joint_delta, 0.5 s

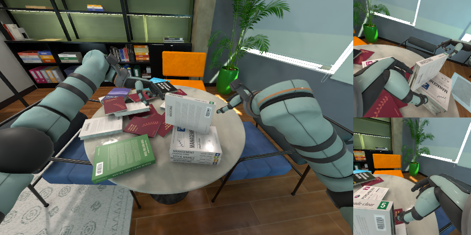R joints 73 55 -17 122 73 -122 143, 646 -200 937, 53 42 -73, 72 -67 14, 41, tips 13 3 104, 13 76 106, 5 37 63. L joints 106 33 -32 36 144 -108 42, 686 39 936, -62 -55 -56, -72 68 14, 41, tips 13 -3 104, 13 -75 106, 5 -37 62. Torso joints 68. Base. Head -4 15. Camera 301 -7 1159, 78 -7 -62, -7 -100 3

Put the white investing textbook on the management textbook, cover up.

R499500500500500501500499t501500500m500500500 L493506501519500505507499t501500500i501500500m500500500 B500500500 E501500
